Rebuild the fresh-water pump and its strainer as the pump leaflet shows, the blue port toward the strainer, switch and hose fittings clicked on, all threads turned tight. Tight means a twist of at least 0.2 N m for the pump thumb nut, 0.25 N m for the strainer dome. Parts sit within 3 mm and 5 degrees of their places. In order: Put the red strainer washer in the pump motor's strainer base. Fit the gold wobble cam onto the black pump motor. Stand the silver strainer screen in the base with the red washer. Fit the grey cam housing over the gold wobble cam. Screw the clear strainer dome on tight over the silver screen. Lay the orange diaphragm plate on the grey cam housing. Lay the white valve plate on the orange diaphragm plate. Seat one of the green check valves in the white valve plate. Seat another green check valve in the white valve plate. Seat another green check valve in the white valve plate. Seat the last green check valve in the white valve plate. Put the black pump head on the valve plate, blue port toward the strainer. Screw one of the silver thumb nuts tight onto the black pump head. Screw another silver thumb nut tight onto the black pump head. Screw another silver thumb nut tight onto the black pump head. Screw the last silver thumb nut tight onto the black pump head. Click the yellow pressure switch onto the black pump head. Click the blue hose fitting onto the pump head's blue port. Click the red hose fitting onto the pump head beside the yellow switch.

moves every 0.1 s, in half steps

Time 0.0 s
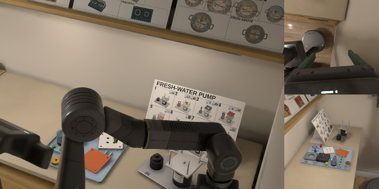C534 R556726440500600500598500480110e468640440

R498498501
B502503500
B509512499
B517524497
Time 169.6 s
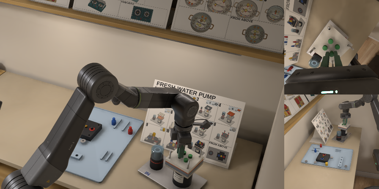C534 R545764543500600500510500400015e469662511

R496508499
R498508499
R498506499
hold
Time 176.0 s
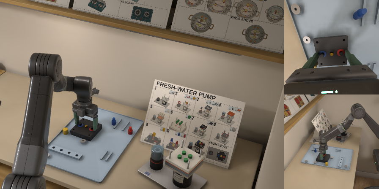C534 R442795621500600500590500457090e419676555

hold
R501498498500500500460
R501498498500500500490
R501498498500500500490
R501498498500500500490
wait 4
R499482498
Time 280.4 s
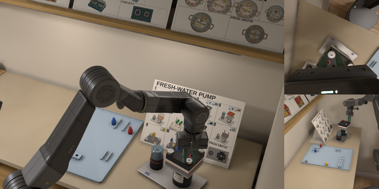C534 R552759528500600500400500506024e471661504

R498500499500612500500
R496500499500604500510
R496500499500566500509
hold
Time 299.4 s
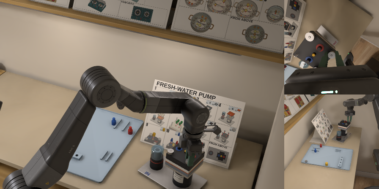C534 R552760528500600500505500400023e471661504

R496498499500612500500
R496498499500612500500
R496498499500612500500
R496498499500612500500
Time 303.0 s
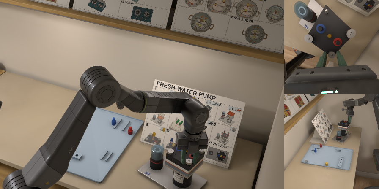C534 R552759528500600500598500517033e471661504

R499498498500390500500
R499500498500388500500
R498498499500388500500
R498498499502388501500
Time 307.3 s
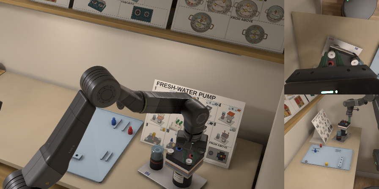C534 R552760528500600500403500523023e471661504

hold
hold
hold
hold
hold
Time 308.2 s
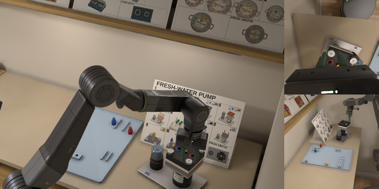C534 R551757529500600500403500524035e470660504

R450470555500482500500
R436486570500476500500
R430498579502474501500
R427502580502474501500
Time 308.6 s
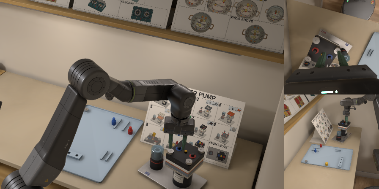C534 R539753543500600500400500508038e462656508

R427506580500474500500
R427510580500474500500
R427516580500474500500
R428518578502474501500
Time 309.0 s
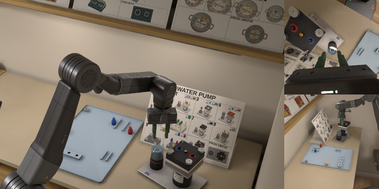C534 R524756561500600499401500488038e454655515

R428522576502474501500
R430524577500474500500
R430526579500474500500
R430524579502474501500
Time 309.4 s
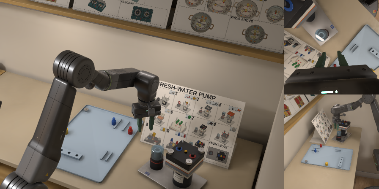C534 R509761578500600499405500469038e449657523

R428524576502474501500
R428524576502474501500
R430526577500474500500
R430524579500474500500
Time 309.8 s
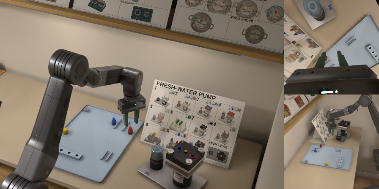C534 R494767595500600500413500451038e443661533

R430524579502474501500
R430524577502474501500
R430526577502474501500
R430526577500472500500
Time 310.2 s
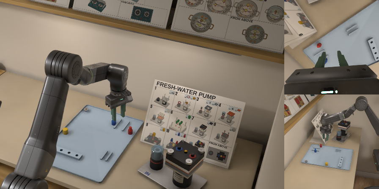C534 R479773612500600500424500435038e437668543

R430524577500474500500
R430524577502474501500
R430526577502474501500
R430526577502474501500
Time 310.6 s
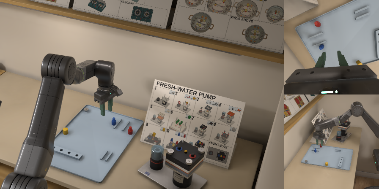C534 R464778629500600500439500421038e430677554

R432526577500474500500
R432524577500474500500
R430526577502474501500
R430526577502474501500
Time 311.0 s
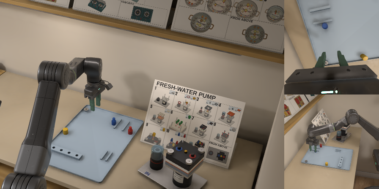C534 R449784646500600500455500411038e423690564

R436528572502474501500
R443530566502476501500
R456532548500482500500
R474530526
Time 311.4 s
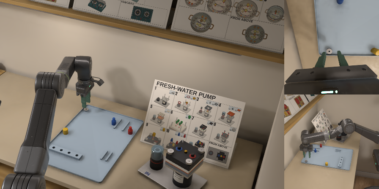C534 R437791660500600499471500404038e416708573

R489522510502498501500
hold
hold
hold
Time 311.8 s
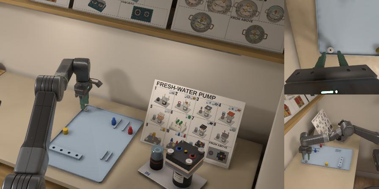C534 R435794662500600500472500404038e416711574

hold
hold
hold
R503498497
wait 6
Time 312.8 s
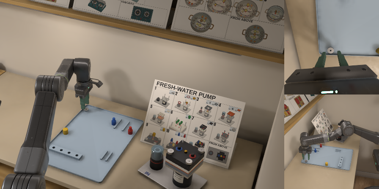C534 R436794662500600500472500404038e416710574

R504514499
R506530502
R506534502
R502524501
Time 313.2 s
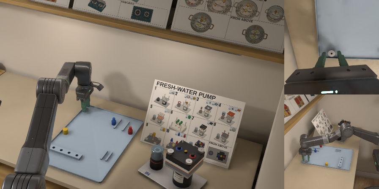C534 R437800663500600500472500404038e416714575

R501514498
R501506496500502500462
hold
hold
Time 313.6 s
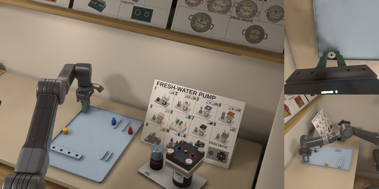C534 R437801662500600500471500404023e416715576

hold
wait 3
R501490498
R501480496500498500500
R514464485500492500500
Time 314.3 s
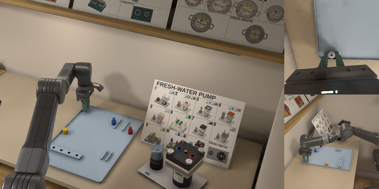C534 R437799662500600500472500404023e416714575

R528452470500482500500
R550450453499462502500
R564458436499442502500
R577466429500434500500
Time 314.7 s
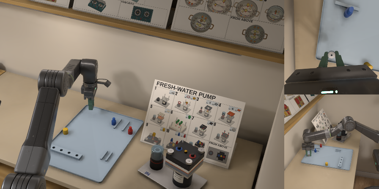C534 R447790653499600500498500400023e422700569

R579466426501434498500
R578466423500434500500
R578466423500434500500
R578466423498434499500
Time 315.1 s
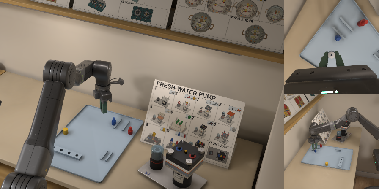C534 R464783638499600501546501411023e431685560

R578466425498434499500
R578466425500434500500
R580468424500434500500
R580468424501434498500
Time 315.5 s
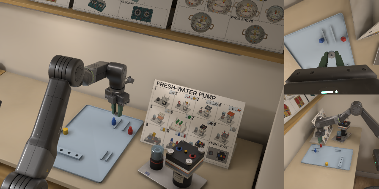C534 R481777622499600501583501444023e439675550

R578466425499434498500
R576466425499434498500
R578468425500434500500
R578468425500434500500
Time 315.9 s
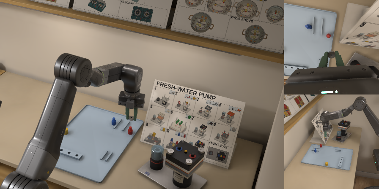C534 R498770606500600500599501489023e447669540

R578466425500434500500
R578466425498434499500
R578466423499434498500
R576466425501434498500
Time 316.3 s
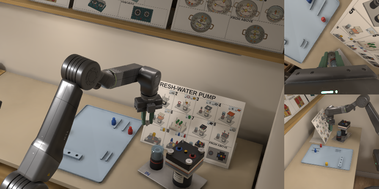C534 R515763590500600500593500538023e454665532

R576466425500434500500
R578466425500434500500
R577468427501434498500
R573468428501434498500
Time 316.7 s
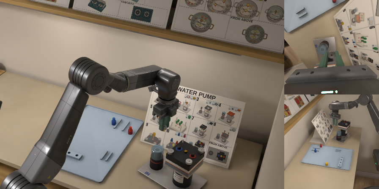C534 R532756574499600500564500577023e462664524

R568470431501434498500
R564476436498440499500
R556484442498450499500
R537502462500470500500
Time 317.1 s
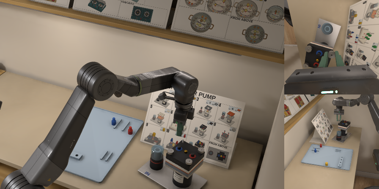C534 R547751560499600500525500597023e469666518

R516516479
R504514493501498498500
R499504498
hold
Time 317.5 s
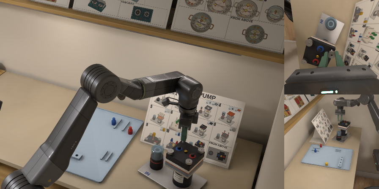C534 R549754558500600500520500598023e470667517

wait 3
R496498499
hold
hold
R496496499
hold
R496498499
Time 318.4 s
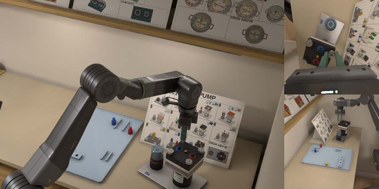C534 R549754558500600500520500598023e470666517

hold
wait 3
R497500497
R499504498
R498508499
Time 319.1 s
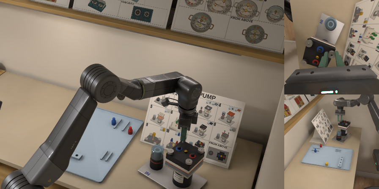C534 R549755558500600500520500598023e470667518

R498510499
R496508499
R497508497
R497508497
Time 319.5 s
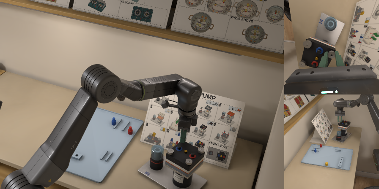C534 R549758558500600500520500598023e471667518

R498510499
R498506499
hold
hold
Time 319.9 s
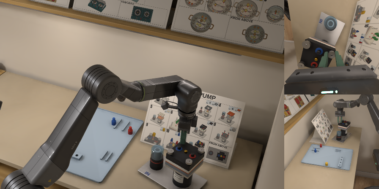C534 R549759558500600500520500598023e471668518

R496500499500546500500
R496500499500592500500
R496500499500610500500
R496500499500612500500
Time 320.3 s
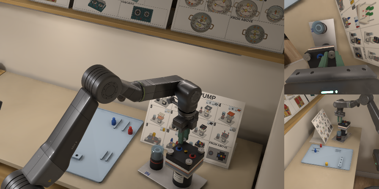C534 R549759558500600500575500566023e471668518

R496500499500612500500
R496500499500612500500
R496500499500612500500
R497500497500612500500
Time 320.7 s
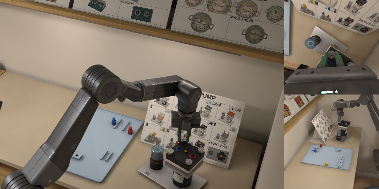C534 R549759558500600500599500489023e471668518

R497500497500612500500
R497500497500612500500
R497500497500612500500
R497500497500612500500
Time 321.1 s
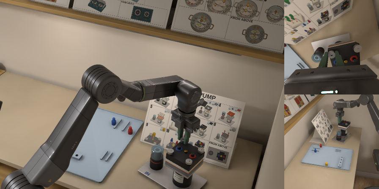C534 R549759558500600500559500419023e471668518

R497500497500612500500
R497500497500612500500
R497500497500612500500
R497500497500612500500
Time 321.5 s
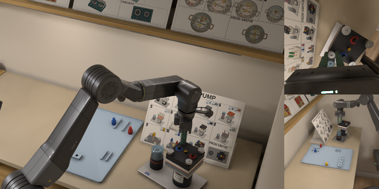C534 R549759558500600500480500402023e471668518

R496500499500612500500
R496500499500612500500
R496500499500612500500
R496500499500612500500
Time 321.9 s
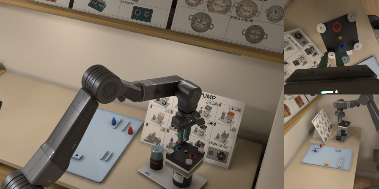C534 R549759558500600500414500449023e471668518

R496500499500612500500
R496500499500612500500
R496500499500612500500
R496500499500604500510
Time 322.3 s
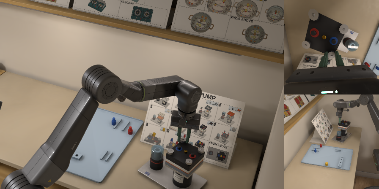C534 R549759558500600500404500529023e471668518

R496500499500564500500
R496500499500524500500
hold
hold
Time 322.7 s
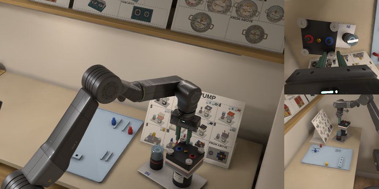C534 R549759558500600500412500547033e471668519

hold
R499498498500496500500
R499498498500484500500
R499498498500466500500
R498498499502434499500
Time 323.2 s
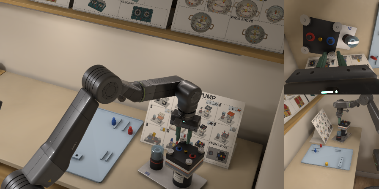C534 R549759558499600500407500536033e471668519

R498498499502406499500
R497496497500394500500
R497496497500392500500
R496498499500392500500
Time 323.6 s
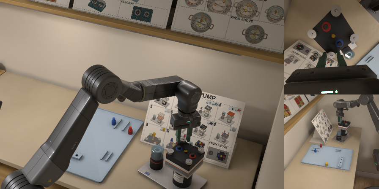C534 R549759558500600500407500463033e471668518

R498498499500390500500
R498498499500390500500
R499498498500392500500
R497498497500392500500
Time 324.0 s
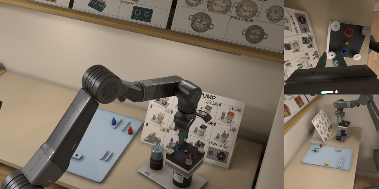C534 R549759558500600500463500407033e471668518

R496498499500390500500
R496498499500390500500
R498498499500392500500
R499498498500392500500
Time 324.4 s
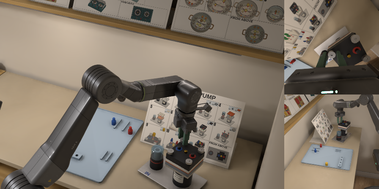C534 R549759558500600500542500409033e471668519

R499498498500392500500
R497498497502390501500
R496498499502390501500
R498498499501392498500
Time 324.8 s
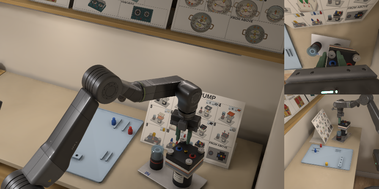C534 R549759558499600500595501468033e471668518

R498498499501392498500
R497498497500392500500
R497498497500390500500
R498498499500390500500
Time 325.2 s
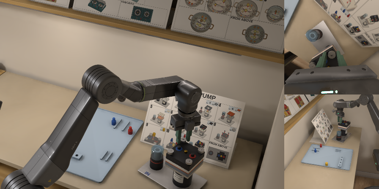C534 R549759558499600500588500547033e471668518

R498498499500392500500
R498498499501392498500
R497498497501390498500
R497496497500390500500
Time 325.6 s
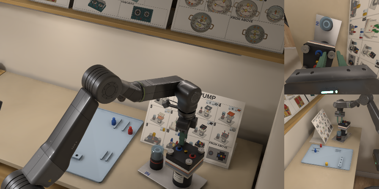C534 R549759558500600500527500596033e471668518

R498498499500398500467
R498498499502436501500
R497498497500474500500
R497498497500494500500
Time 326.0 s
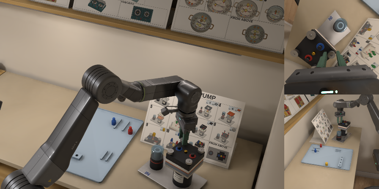C534 R549759558500600500477500597024e471668518

hold
hold
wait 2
R496498499500544500500
R496498499500586500500
